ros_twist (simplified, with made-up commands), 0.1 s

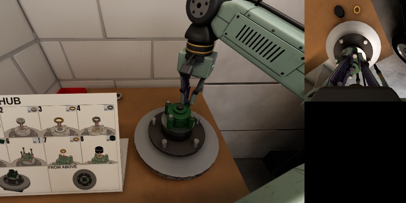R 595 -87 210, 0 0 -100, -48 -87 0, 11. Base. Camera 241 5 490, 76 5 -64, 7 -100 0

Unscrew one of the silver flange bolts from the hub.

twist: {linear: {x: 0.000, y: -0.005, z: 0.000}, angular: {x: 0.01, y: 0.02, z: -1.90}}
gripper: {position: 0.026}
cmd_vel: {linear: {x: 0.000, y: 0.000}, angular: {z: 0.00}}
